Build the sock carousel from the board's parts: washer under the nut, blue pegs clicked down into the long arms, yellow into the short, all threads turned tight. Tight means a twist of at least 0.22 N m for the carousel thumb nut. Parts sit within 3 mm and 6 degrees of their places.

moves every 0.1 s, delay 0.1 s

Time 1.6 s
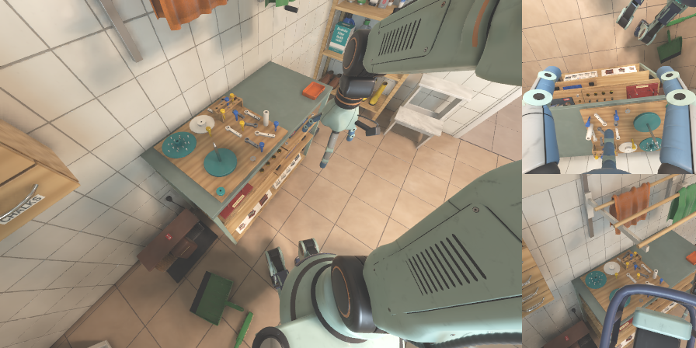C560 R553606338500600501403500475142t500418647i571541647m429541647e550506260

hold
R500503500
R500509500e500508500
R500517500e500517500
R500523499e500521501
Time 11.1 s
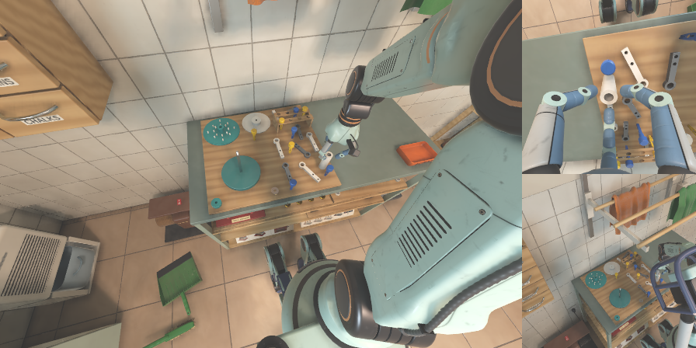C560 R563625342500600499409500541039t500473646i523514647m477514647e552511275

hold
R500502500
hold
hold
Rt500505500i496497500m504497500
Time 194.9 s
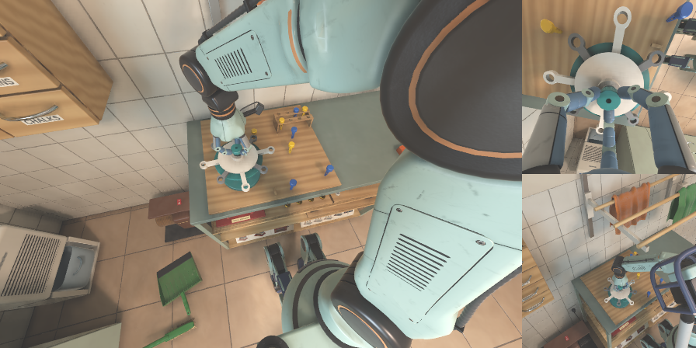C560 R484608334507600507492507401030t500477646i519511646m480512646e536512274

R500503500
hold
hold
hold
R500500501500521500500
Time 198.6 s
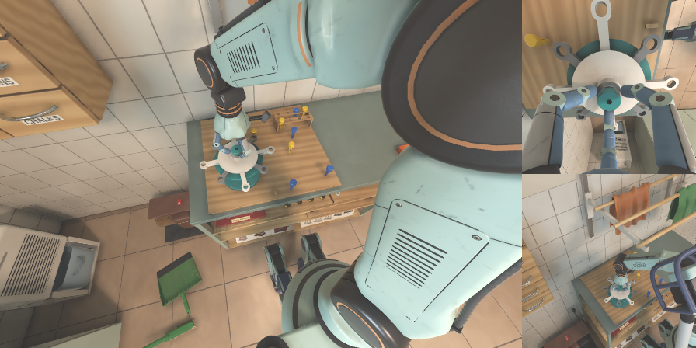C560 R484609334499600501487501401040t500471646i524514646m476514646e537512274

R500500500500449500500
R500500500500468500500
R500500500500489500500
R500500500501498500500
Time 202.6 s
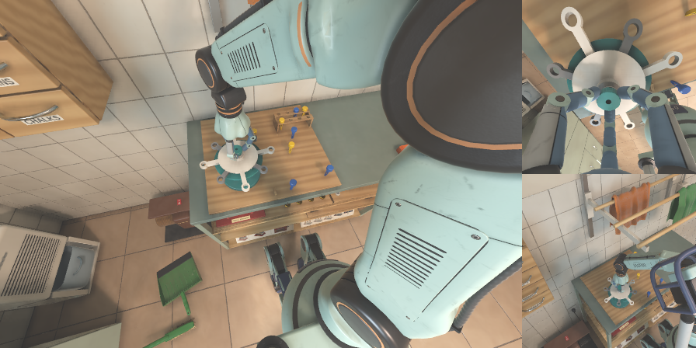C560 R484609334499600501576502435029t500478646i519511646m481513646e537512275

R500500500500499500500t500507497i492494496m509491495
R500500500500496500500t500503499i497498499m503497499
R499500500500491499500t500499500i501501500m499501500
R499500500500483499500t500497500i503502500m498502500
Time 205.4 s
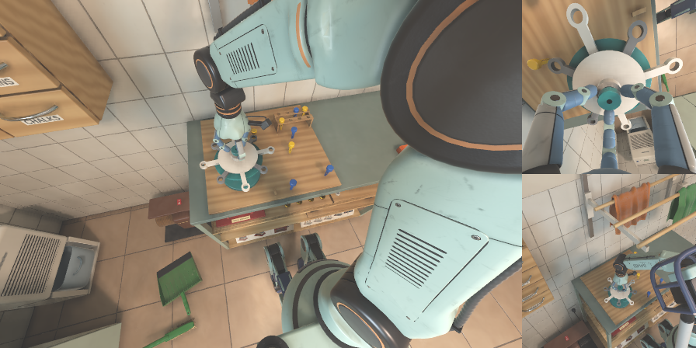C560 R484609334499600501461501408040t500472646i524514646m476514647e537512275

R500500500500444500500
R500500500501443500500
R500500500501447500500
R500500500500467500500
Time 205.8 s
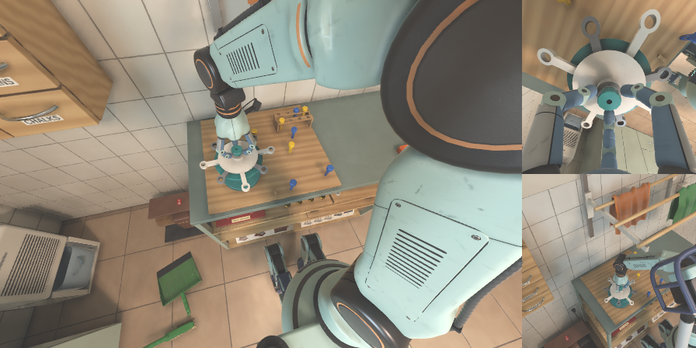C560 R484609334499600501542502409040t500472646i524514646m476514647e537512274

hold
R500500500
hold
Rt500505500i496498500m505497500
R500500500500503500500
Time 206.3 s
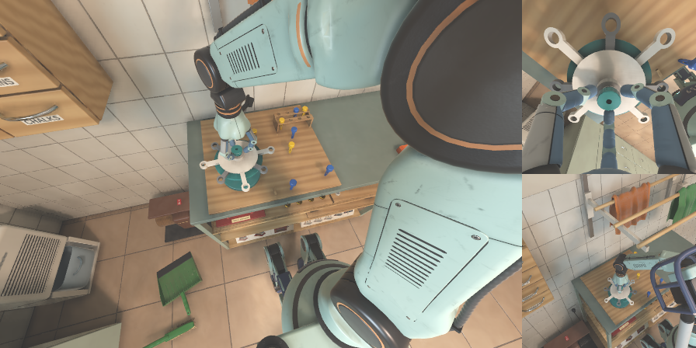C560 R484609334499600501551501414039t500473646i524513646m476514647e537512275

R500500500500507500500t500505500i496498500m505497500
R500500500500513500500t500499500i496498500m505497500
R500500500500520500500t500499500i499499500m500499499
R500500500500535500500t500505498i495498498m505496497
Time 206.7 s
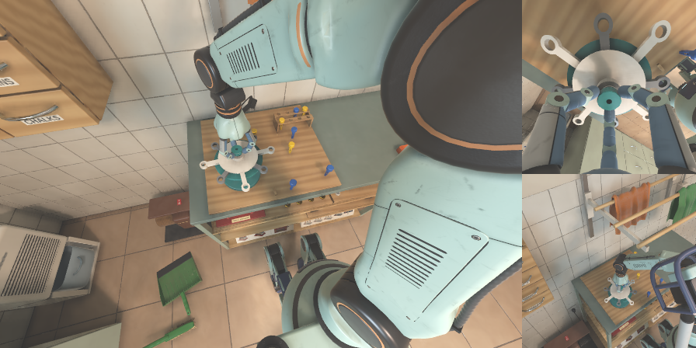C560 R484609334499600501534501406032t500475647i521511647m480513648e537512275

R500500500500550500500t500510497i490495496m511493495
R500500500500557500500t500512496i486494494m515490493
R500500500500558500500t500510496i486494493
R500500500500558501500
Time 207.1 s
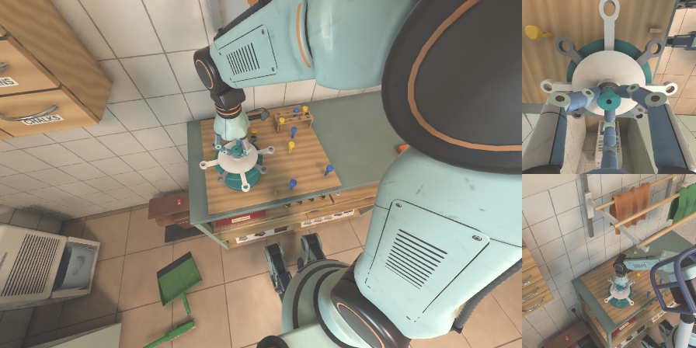C560 R484609334499600501456501410029t500478646i520509646m481513647e537512274

R500500500500559501500
R500500500499557500500i486495494
R500500500499558500500
R500500501500559501500
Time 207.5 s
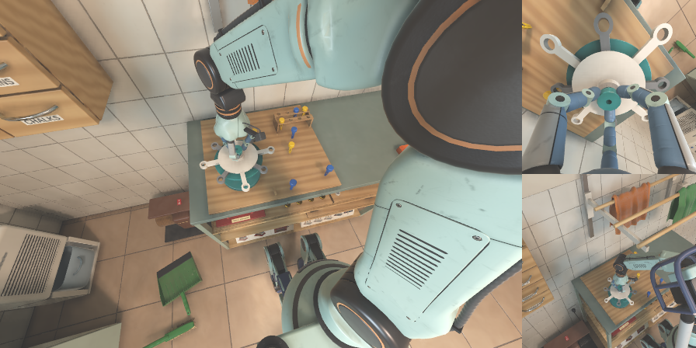C560 R484609334499600501403500477029t500478646i520509646m481513647e537512274

R500500501500558501500
R500500501499557500500
R500500501499558500500
R500500500500557500500
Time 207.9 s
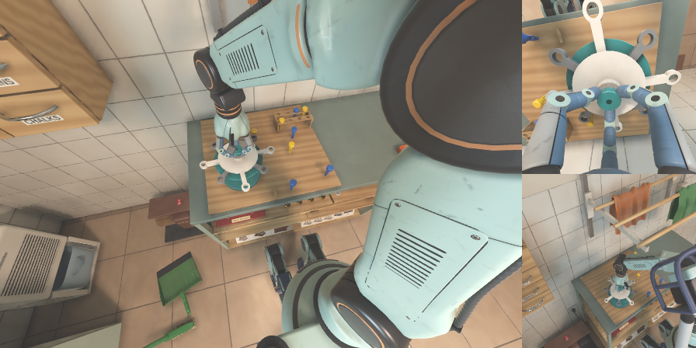C560 R484609334499600501420499560029t500478646i521509646m482512647e537512275

R500500500500558501500i485496494
R500500501500558501500
R501499501500559500500
R501500500500558500500
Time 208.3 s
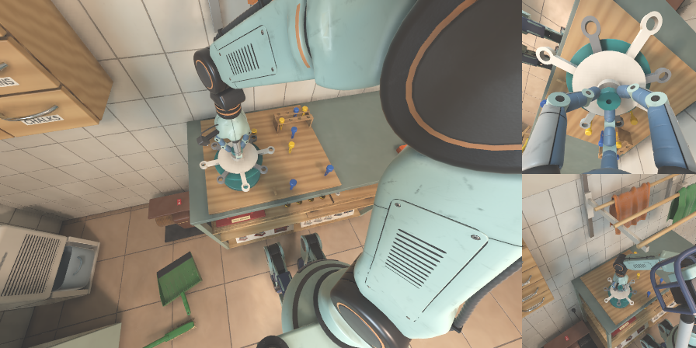C560 R484609334499600501495499600029t500478646i521509646m482512647e537512275

R500500500500558501500
R501499500500558501500
R501500500500558500500
R500500500500557500500
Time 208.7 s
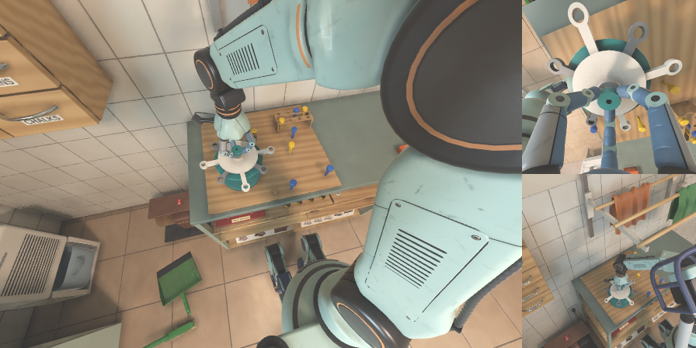C560 R484609334499600501574500567029t500478646i521509646m482512647e537512275

R501500500500557500500i485497494m513490493
R501500500500557500500
R500500500500557500500
R500500500500558501500
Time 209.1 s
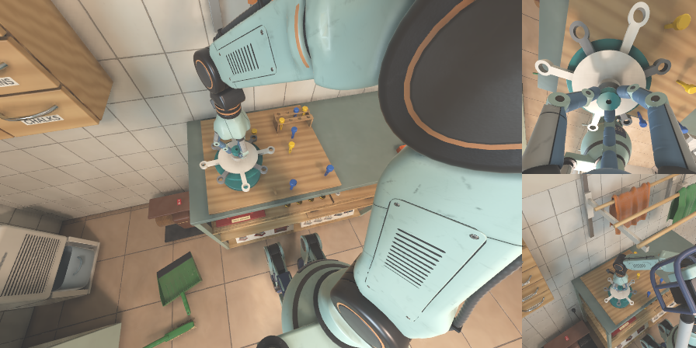C560 R484609334499600501599501487029t500478646i520510646m481512647e537512275

R500500500500554501500
R500500500500533500500
hold
hold
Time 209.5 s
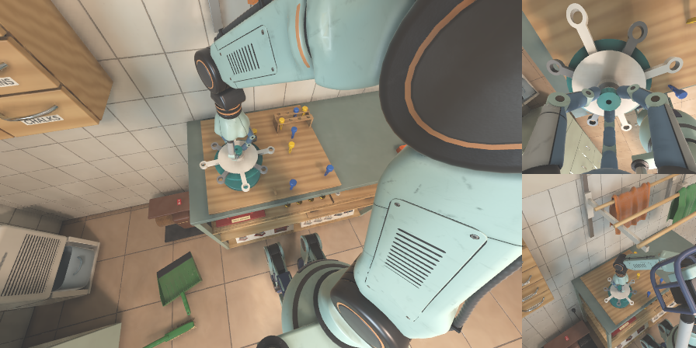C560 R484609334499600501580501440029t500478646i520510646m481512647e537512275

R500499500500500500500t500506498i490499496m510493495
Rt500504499i492499498m508495497
R500500499500496500500t500502499i497500499m503498499
R500500499500491500500t500499500i501500500m499500500
R500500500500483500500t500497500i503501500m498502500
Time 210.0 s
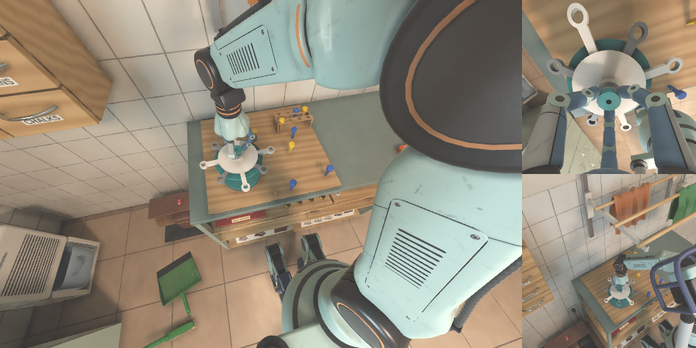C560 R484609334499600501583501445031t500476646i521511646m480512647e537512275

R500500500500474500500t500496500i503502500m497502500
R500500500500460500500
R500500500501449500500t500499500i502501500m497502500
R500500500501445500500t500499500i501501500m498501500
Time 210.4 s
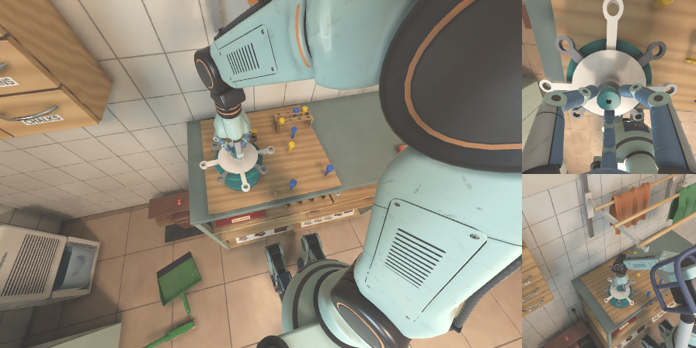C560 R484609334499600501600501499038t500473646i524512646m477514647e537512275

R500500500500444499500i501501500
R500500500500443499500
R500500500500444500500i500501500
R500500500500443500500i500501500
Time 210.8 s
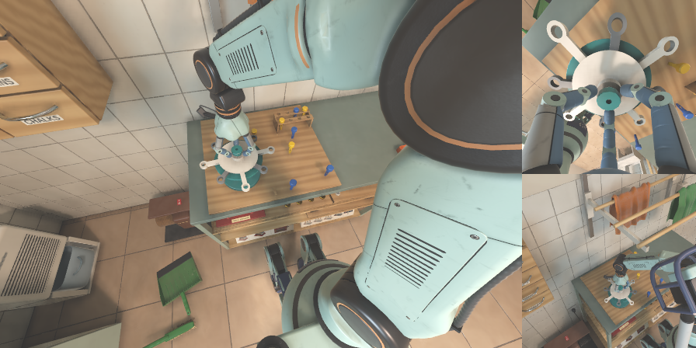C560 R484609334499600501566500575040t500472646i524513647m476515647e537512275

R500500500500443500500
R500500500500444500500
R500500500500443500500
R500500500501444499500
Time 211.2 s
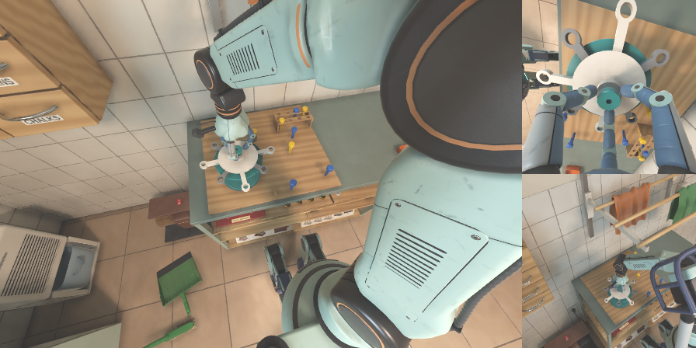C560 R483609334499600501485499599040t500472646i524514647m476515647e537512275

R500500500501444499500
R500500500500444500500
R501500500500442500500
R501500500500443499500
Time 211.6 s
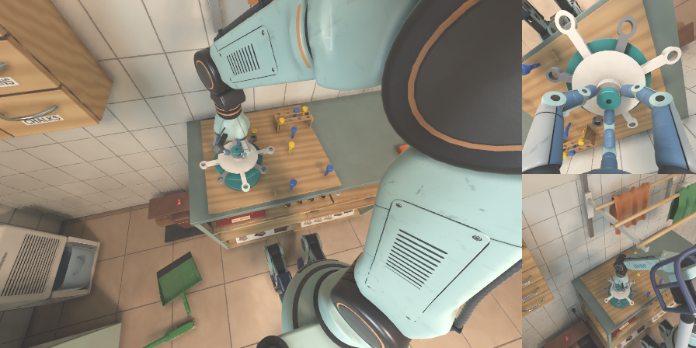C560 R484609334499600502415498552040t500472646i524514647m476515647e537512274

R500500500500444499500
R499500500500444500500
R500500500500442500500
R500500500500443499500
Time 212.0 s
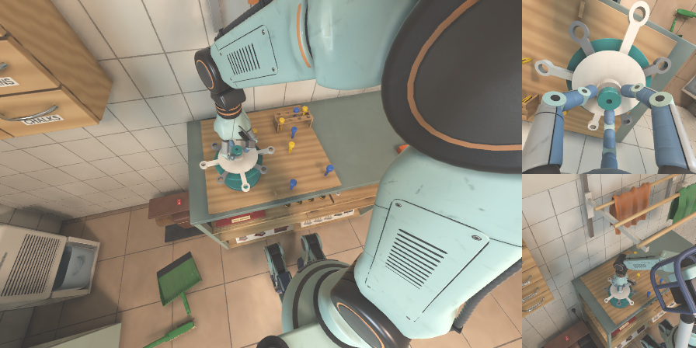C560 R484609334499600501405499469040t500472646i524514647m476515647e537512274

R500500500501444499500
R500500500501443500500
R500500500500442500500
R500500500500443500500
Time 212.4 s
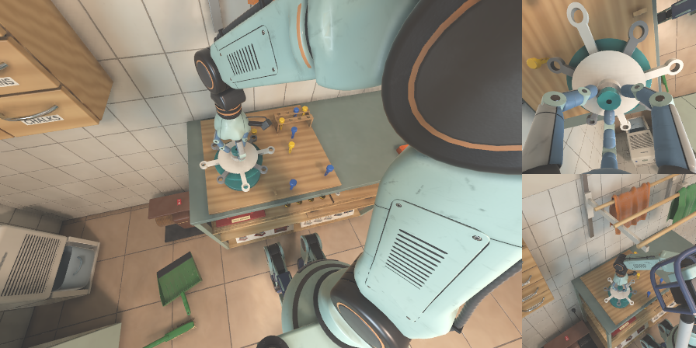C560 R484609334499600501461501408040t500472646i524514647m476515647e537512275

R500500500500442500500
R500500500501443500500
R500500500501447500500
R500500500500468499500
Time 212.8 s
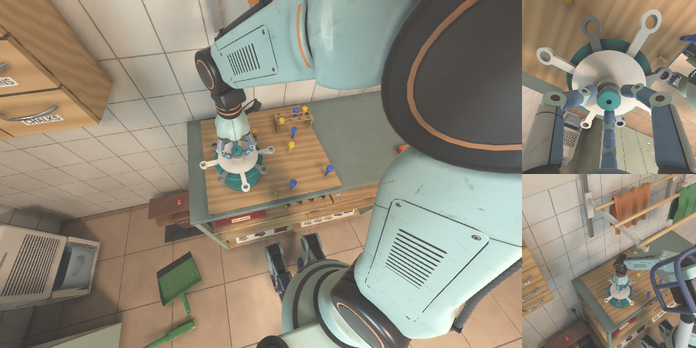C560 R484609334499600501543502410040t500472646i524514647m476515647e537512274

R500500500500489499500
hold
hold
R500500500500503500500t500504500i496498500m505496499
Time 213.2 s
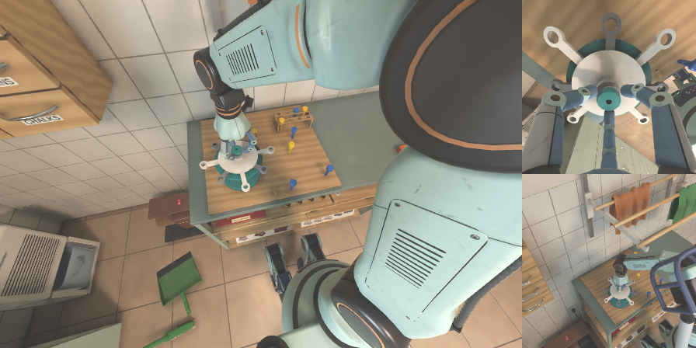C560 R484609334499600501552501415040t500472646i524514647m476515647e537512275

R500500500500507500500
R500500500500513501500t500504500i496497500m505497500
R500500500500521501500t500504500i496497500m500500501
R500500500500536500500t500499500i496497500m499500500
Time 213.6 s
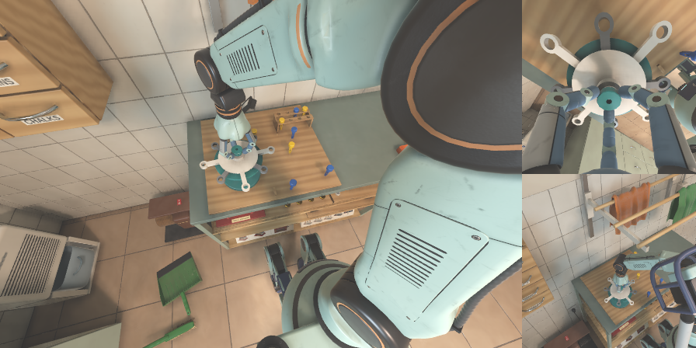C560 R484609334499600501534502406032t500476647i521511647m479513647e537512274

R500500500499550500500t500503499i495499498m505496498
R500500500499555500500t500506498i491497496m510494496
R500500500500557500500t500509496i487496494m513492494
R499500500500558500500t500509496i486495493m514492493
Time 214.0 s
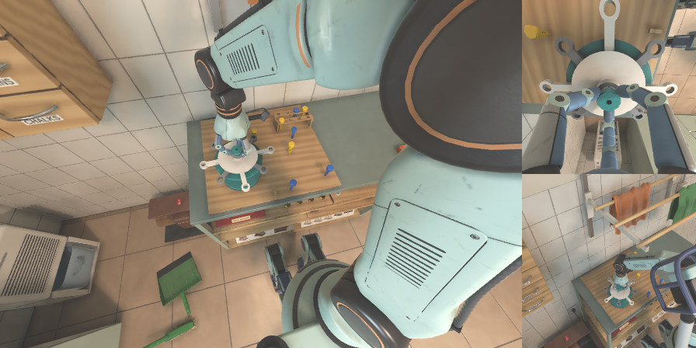C560 R484609334499600501456501410029t500478646i520509646m480512647e537512275

R499500500500558501500m514491493
R500499500500558501500
R500499500500557500500i485496494
R500499501499558500500
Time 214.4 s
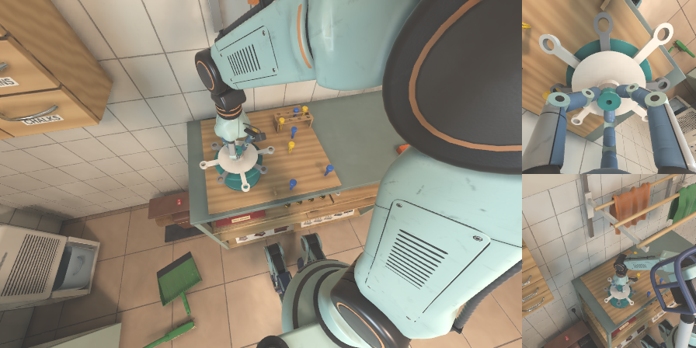C560 R484610334499600502403499476029t500478646i520508646m481512646e537512274

R500499501500558500500
R500499501500557500500
R500499501500558501500
R500499501500557501500
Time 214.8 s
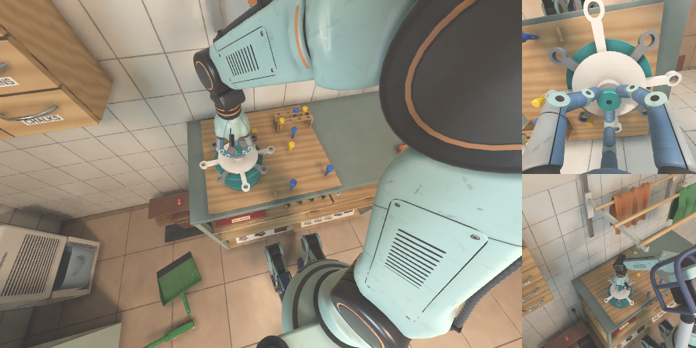C560 R484610334499600501420499560029t500478646i521508646m481512646e537512275

R500499501500558501500
R500499501500559500500
R501499501500557500500
R501499501500558501500
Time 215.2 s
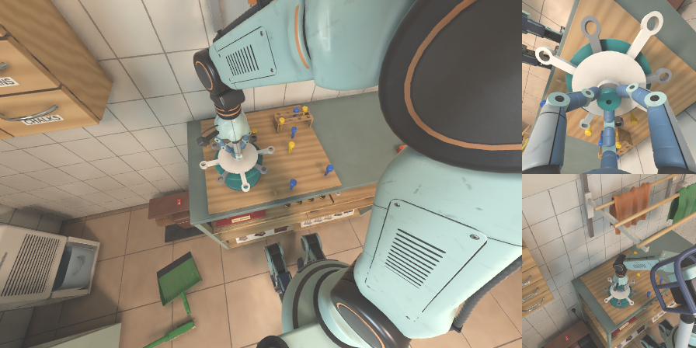C560 R483610334500600501495499600029t500478646i520508646m481512646e537512275

R501499500500557501500
R501499500500558500500
R501499500500558500500i485497494
R501499500500558501500
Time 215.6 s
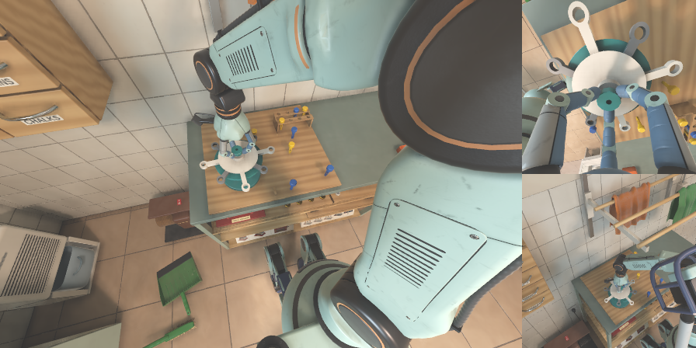C560 R483610334499600501573500568029t500478646i520508646m481512646e537512275

R501499500500558501500
R501499500500557500500
R501499500500558500500
R500499500500558500500
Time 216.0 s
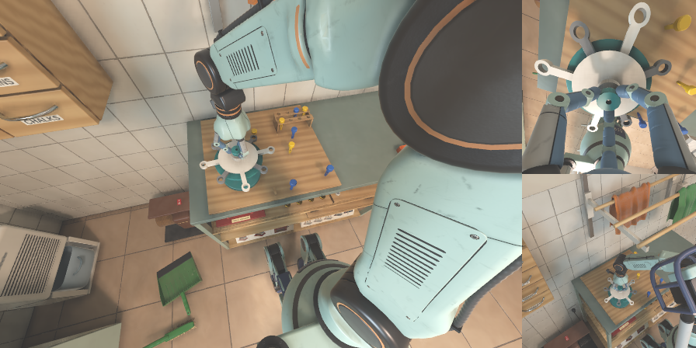C560 R484610334499600501599501488029t500478646i520508646m480511646e537512275

R500499499500554500500
R500499499500534500500
hold
R500499500500502500500
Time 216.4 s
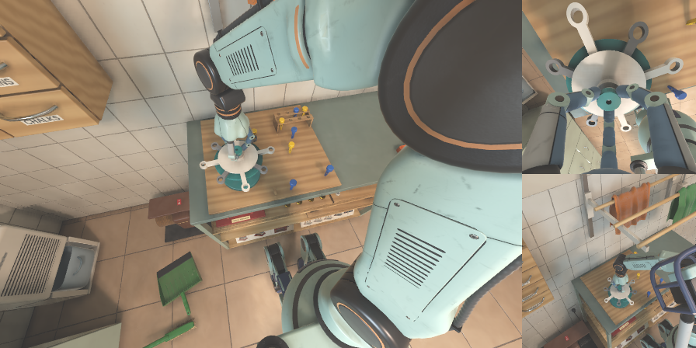C560 R484610334499600501580501440029t500478646i520508646m480511646e536512275

hold
Rt500507497i487499495m511493494
Rt500505498i489500496m509494496
hold
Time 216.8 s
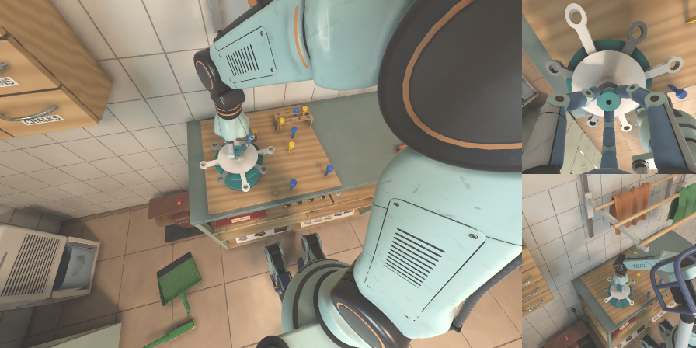C560 R484610334499600501580501440029t500478646i520509646m480512646e536513275

R500499499500498500500t500503499i495500498m505497498
R500499499500494500500t500501500i500499500m501500500
R500499499500488500500t500498500i502500500m499501500
R500500499500480500500t500496500i503501500m497502500
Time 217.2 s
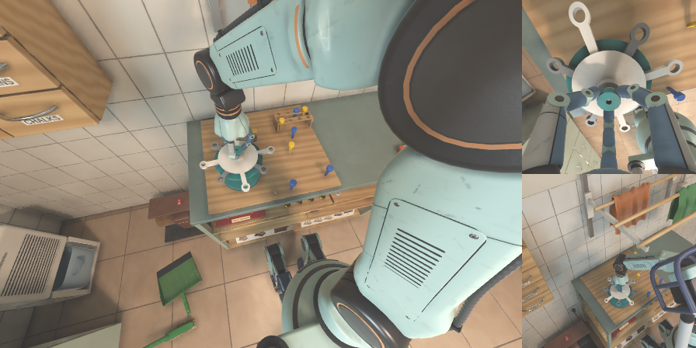C560 R484610334499600501586501448032t500476646i522510647m479512647e536512275

R500500500500467500500
R500500500500454500500
R500500500500446500500i502502500
R500500500500444500500t500499500i501503500m499501500
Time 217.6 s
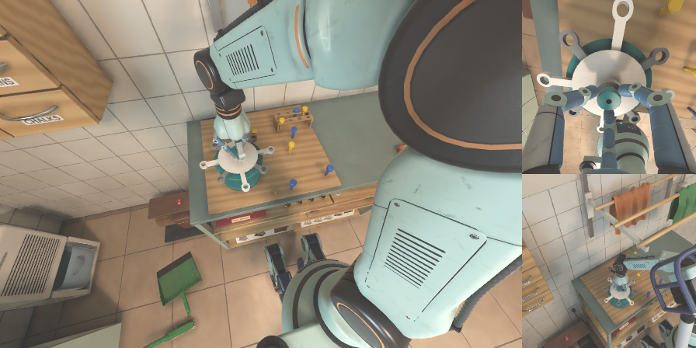C560 R483610334499600501599501511037t500473646i524511646m476513647e537512275

R500500500500444500500
R500500500500443500500
R500500500501442500500
R500500500501444500500t500499500
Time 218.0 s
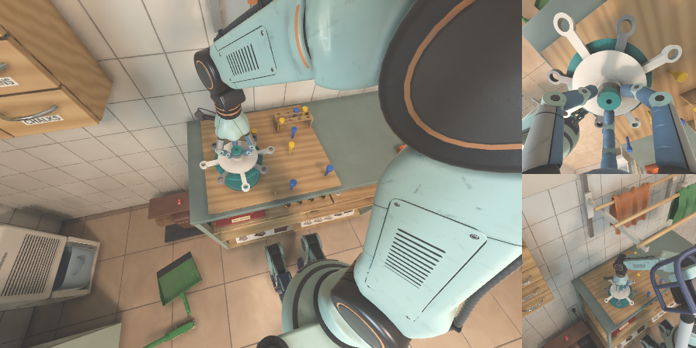C560 R483610334499600501557499582040t500472646i524513646m476514647e537512275

R501500500500443499500i500501500
R501500500500443499500
R500500500500444500500
R500500500500442500500
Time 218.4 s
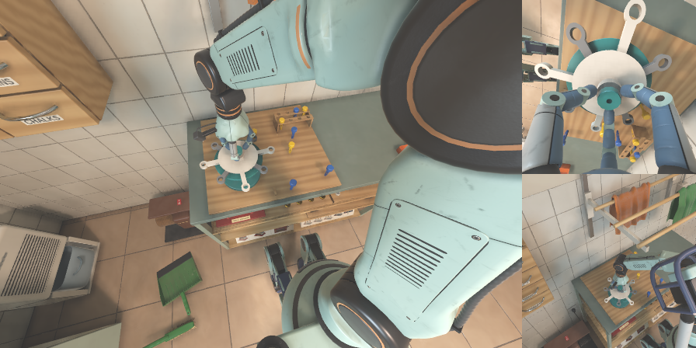C560 R484610334499600501474498597040t500472646i524514646m476514647e537512274

R500500500500443499500
R500500500500442499500
R500500500500443500500
R500500500500443500500
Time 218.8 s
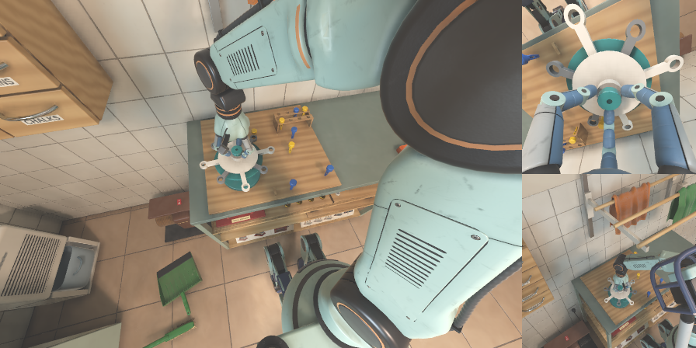C560 R484610334499600501410499543041t500472646i524514646m476514647e537512275

R500500500501443500500
R499500500501443500500
R500500500500444499500
R500500500500444499500
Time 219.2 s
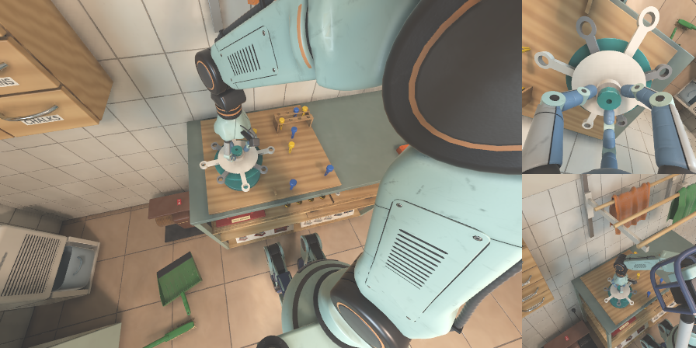C560 R484610334499600501409499459041t500472646i524514646m476514647e537512275

R500500500500444500500
R500500500500442500500
R500500500501443500500
R500500500501443500500
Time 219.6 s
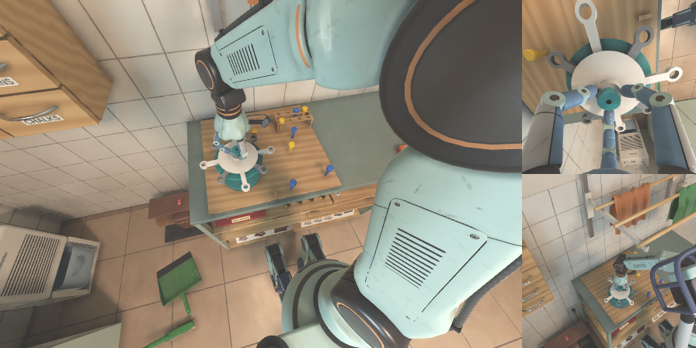C560 R484610334499600501471501404041t500472646i524514646m476514647e537512275

R500500500501442499500
R500500500500442499500
R500500500500457500500
R500500500500480500500
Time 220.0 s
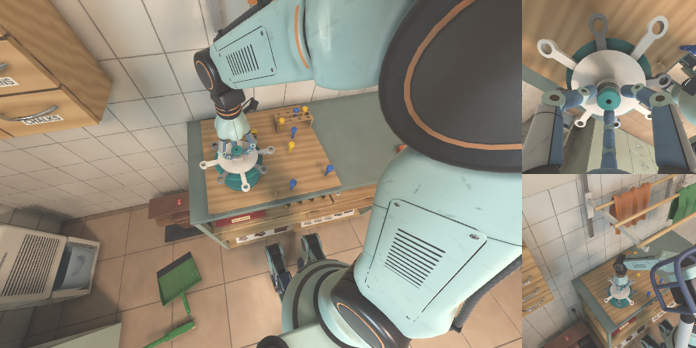C560 R484610334499600501548501412041t500472646i524514646m476514647e537512275

R500500500500495500500
hold
hold
R500500500500503500500t500504500i496497500m504497500
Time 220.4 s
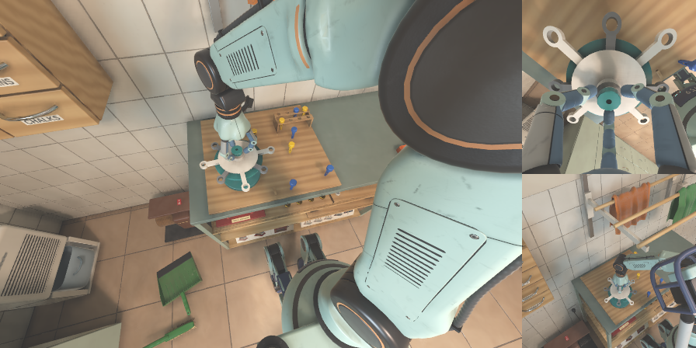C560 R484610334499600501552501415041t500472646i524514646m476514647e537512275

R500500500500507500500
R500500500500513500500m504497500
R500500500500520500500t500504501i496498500m505498500
R500500500500535500500t500499500i496498500m501500500
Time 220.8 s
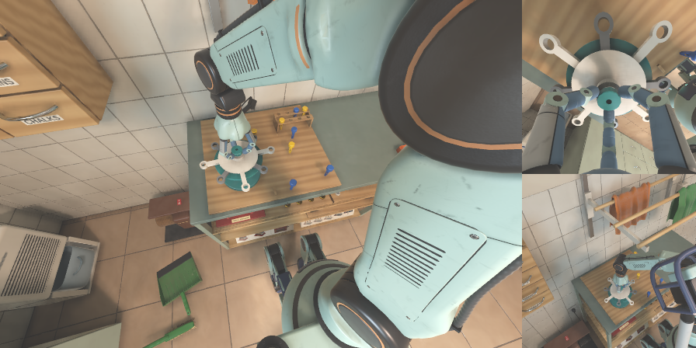C560 R484610334499600501535501406032t500475647i521511647m479512647e537512275

R500500500500550500500t500502499i496499498m504498498
R500500500500557501500t500506497i491497496m508493496
R500500500500558501500t500510496i486494493m514491493
R500500500500558500500m514491493
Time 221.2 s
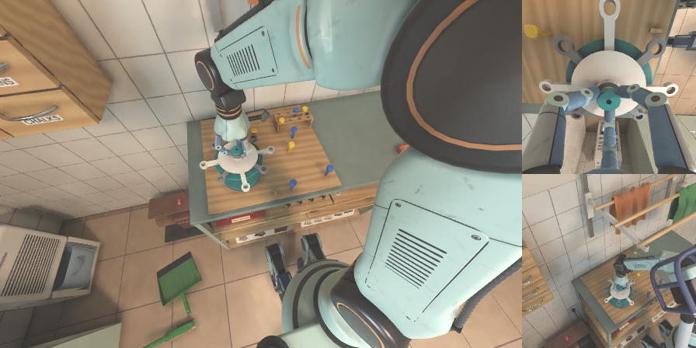C560 R484610334499600501456501410029t500477646i520510646m481513647e537512274

R500499501499558500500
R500499501499557500500
R500499500500558500500i486495494
R500499500500558500500m513490493
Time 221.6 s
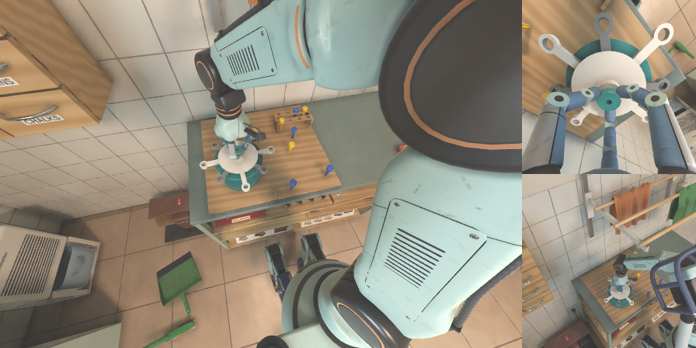C560 R484610334499600501403500476029t500477645i520509646m481513646e537512275

R500499501500557501500
R500499501500557501500
R500499500500559500500
R500499500500557500500
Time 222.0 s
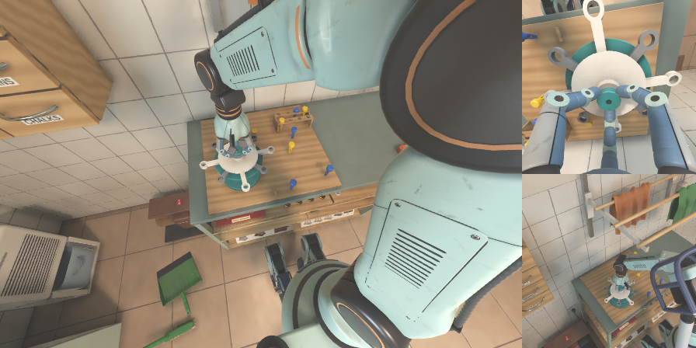C560 R483610334499600501419499559029t500477646i520509646m482513646e537512275

R501499501500558501500
R501499500500557501500
R501499500500558500500i485496494
R501499500500558500500
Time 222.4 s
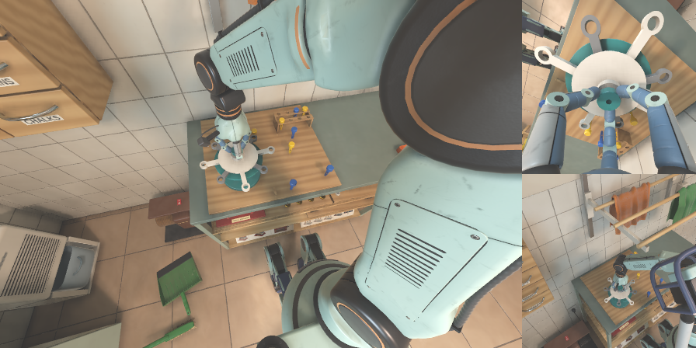C560 R484610334500600501495499600029t500477646i520509646m482513646e537512275

R501499500500557501500
R501499500500557501500
R501499500500557500500
R500499500500558500500
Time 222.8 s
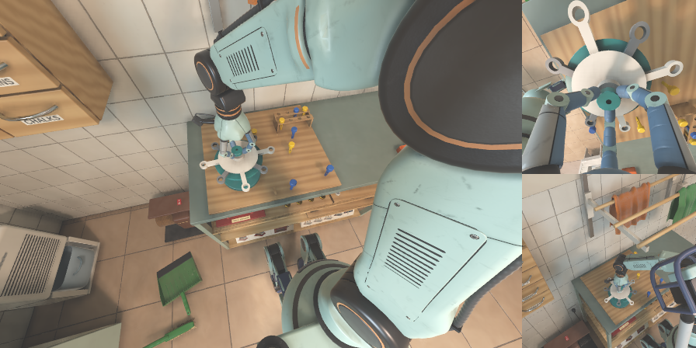C560 R484610334499600501573500568029t500477646i520509646m482512646e537513275

R500499500500557501500i485497494m512491494
R500499500500557501500
R500499500500558500500
R500499499500557500500
